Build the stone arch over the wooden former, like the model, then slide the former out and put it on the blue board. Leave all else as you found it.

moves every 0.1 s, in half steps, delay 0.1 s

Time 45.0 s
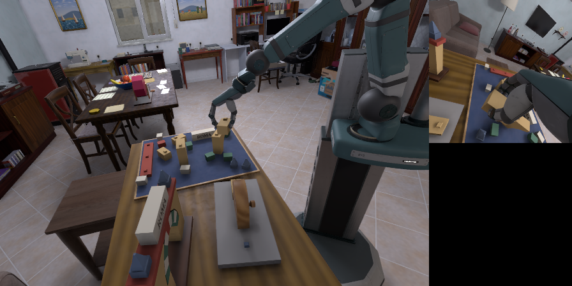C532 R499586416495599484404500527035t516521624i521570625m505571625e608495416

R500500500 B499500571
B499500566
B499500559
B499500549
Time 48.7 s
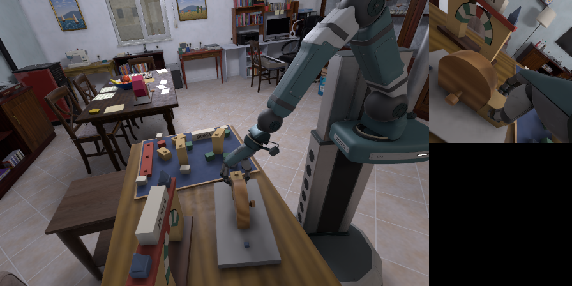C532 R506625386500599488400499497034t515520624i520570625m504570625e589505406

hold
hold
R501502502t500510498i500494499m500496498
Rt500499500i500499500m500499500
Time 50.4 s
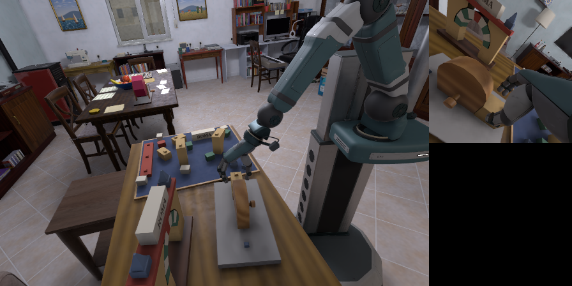C532 R505617386500599489400499497056t515511624i521583625m504582625e595502408

R453438534502508499500
R431450549502512499500
R422466559502514499500
R423474566500514500500
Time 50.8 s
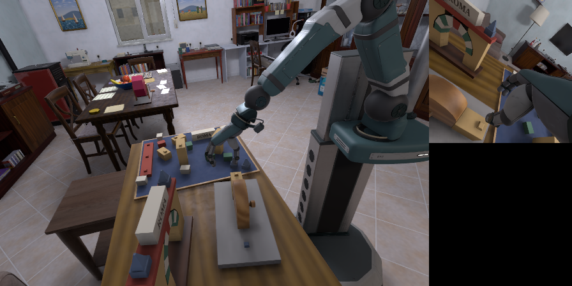C532 R495607394500599489400500504056t515511624i521583625m504582625e595502410

R428478570501512502500
R437482568501512502500
R446484560500510500500
R454486554500508500500
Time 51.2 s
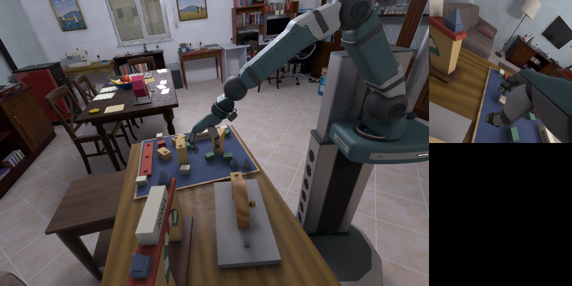C532 R480602408499599489401500513056t515511624i521583625m504582625e587507414

R461488547501508502500
R469490541501506502500
R475492533500504500500
R485494523500504500500
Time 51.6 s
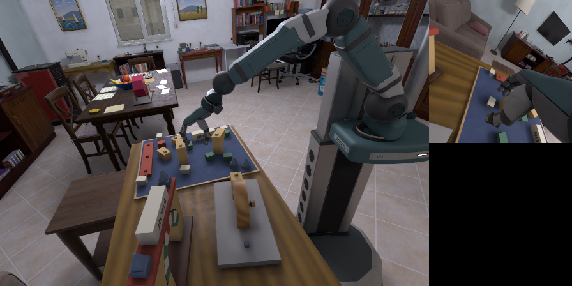C532 R471600417499599490402500518056t515511624i521583625m504582625e582510417

hold
hold
R500500500
R498500501
B499500501
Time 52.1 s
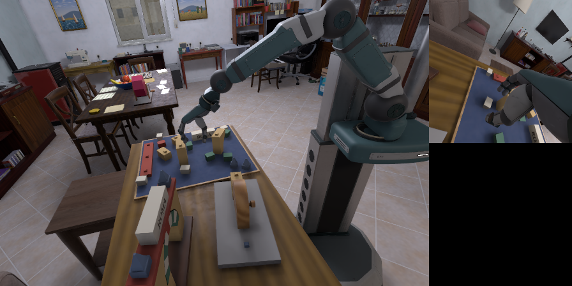C532 R470599419498599490402500519056t515511624i521583625m504582625e581511418

B495500503
B490500506
B485500510
B480500514
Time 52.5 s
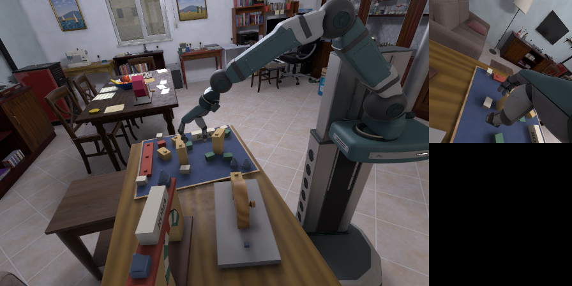C532 R470599420498599490402500519056t515511624i521583625m504582625e581511419

B474500517
B469499520
R500500500 B465499524
B461499525
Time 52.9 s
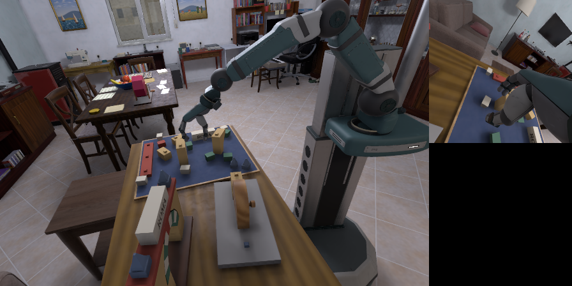C532 R471599423499599490401500514056t515511624i521583625m504582625e581511428

B456499527
B452499530
B448498533
B444498536
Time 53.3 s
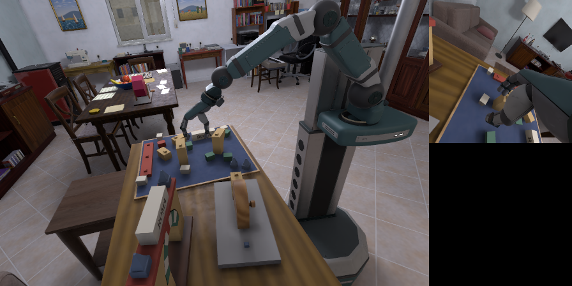C532 R472599429500599490400500504056t515511624i521583625m504582625e581511446

B440498537
B438498538
R500500500 B436497541
R501500497 B433497543
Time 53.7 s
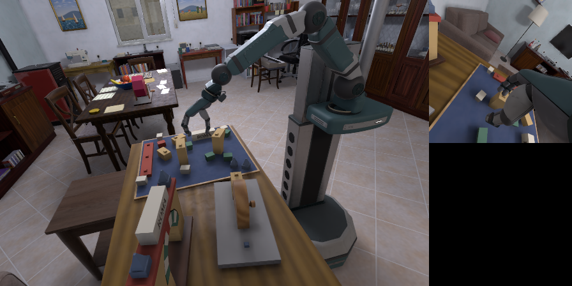C532 R473599435501599490400500494056t515511624i521583625m504582625e580511461

B431497543
B429497544
B428497546
B427497546
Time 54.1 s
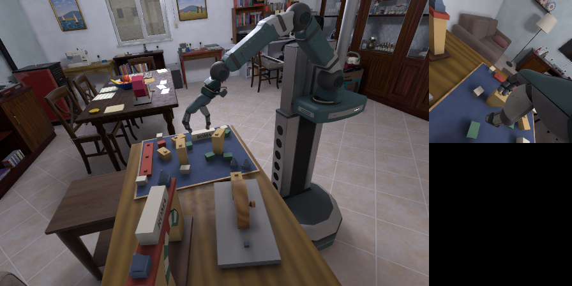C532 R473599444502599490402500479056t515511624i521583625m504582625e574511489

B425496547
B425496547
B426497545
B426497545
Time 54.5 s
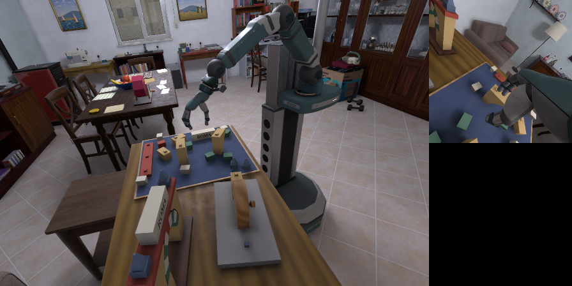C532 R471599452504599490406500466056t515511624i521583625m504582625e567511507

B427496547
B428496546
B430497542
B432497541
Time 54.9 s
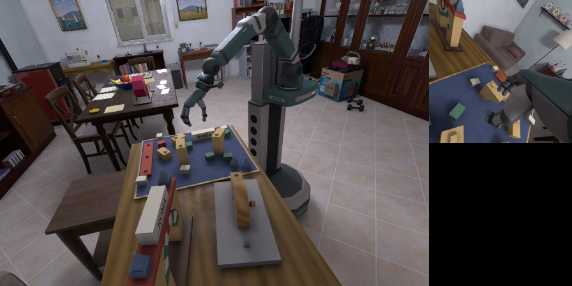C532 R469599460505599491412500453056t515511624i521583625m504582625e556511528

B434497541
B437497539
B440497537
B443497536
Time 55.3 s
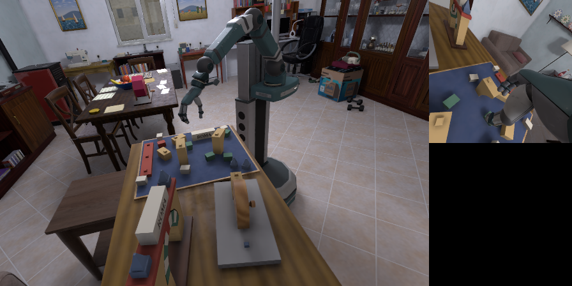C532 R465599468506599492418500443056t515511624i521583625m504582625e542511546

B446498532
B450498529
B454498527
B459498525
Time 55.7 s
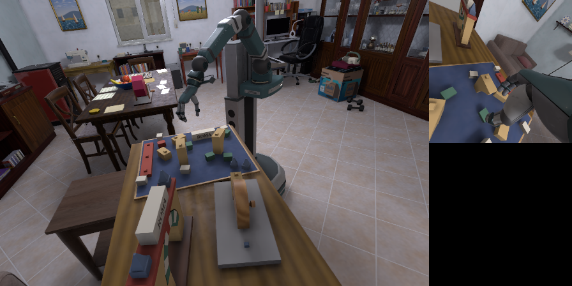C532 R461599474507599492426500433056t515511624i521583625m504582625e528511562

R500500500 B463499521
B468499517
R498500501 B473499514
R500500500 B477499511
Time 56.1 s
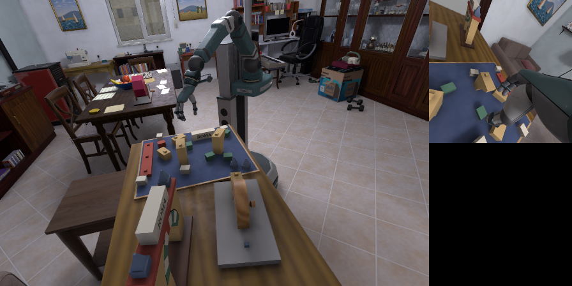C532 R459599477508599493431500428056t515511624i521583625m504582625e519511570

B482499508
B488500505
B493500503
hold
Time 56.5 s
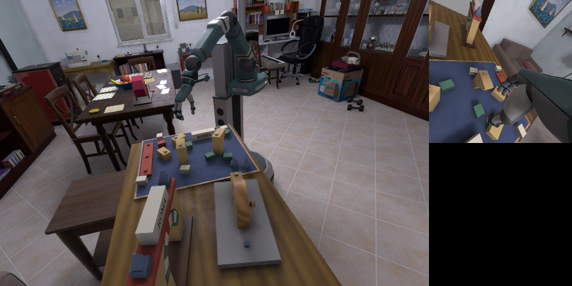C532 R456599479508599493432500427056t515511624i521583625m504582625e515511573

hold
hold
R485508488 B500500500
R467516478500502500500
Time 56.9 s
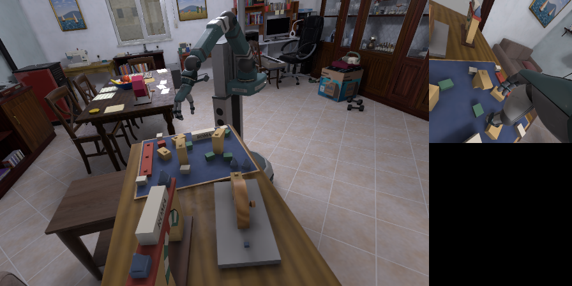C532 R456599479508599493432500427056t515511624i521583625m504582625e515511573

R453526469500504500500
R445532462500504500500
R435536456498506499500
R426538456498506499500
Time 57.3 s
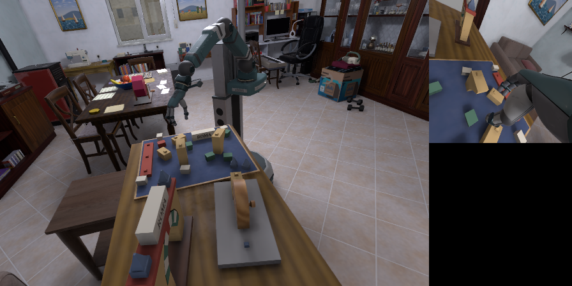C532 R447604473508599493431501428056t515511624i521583625m504582625e509520566

R430536459497506501500
R438532466497504501500
R448532472499504502500
R459534477
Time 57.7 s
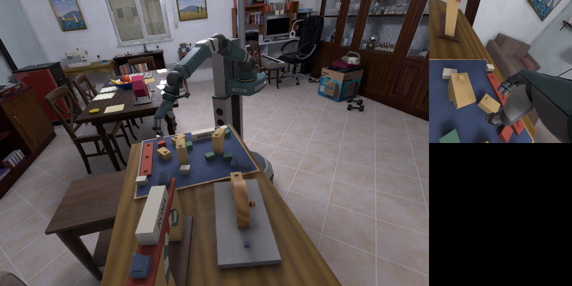C532 R431613463508599493427501431056t515511624i521583625m504582625e497542556

R469538485497502501500
R478538490
R487534494
R495530496500500500500
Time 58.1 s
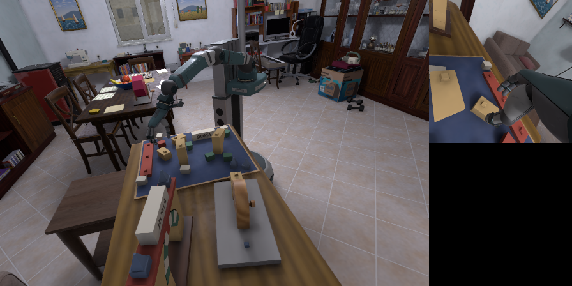C532 R425621460507599492427500432056t515511624i521583625m504582625e494553553

R498518499
hold
hold
hold
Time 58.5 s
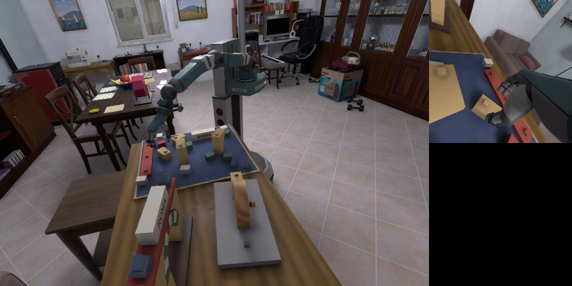C532 R424624460507599492426500432056t515511624i521583625m504582625e494554553

R500520500
R500542500
R500550500
R500546500
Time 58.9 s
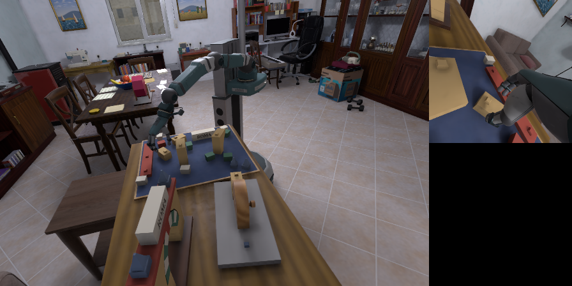C532 R424632460507599492426500432056t515511624i521583625m504582625e493558552

R502536501
R502528501
R500516500
hold
